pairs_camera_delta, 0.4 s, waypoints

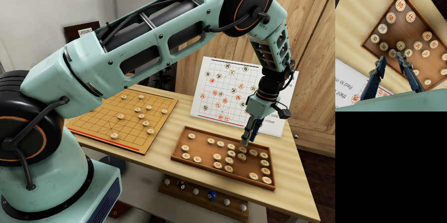R 309 102 710, -7 83 55, -80 29 -53, 35. Base. Camera 1306, 6 -83 -55

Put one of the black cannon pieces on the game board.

position x=+30 y=+29 z=+3 rotation rx=-0.1 ry=+3.2 rz=+1.2 | base forward=+0 left=+0 turn_left=+0.0
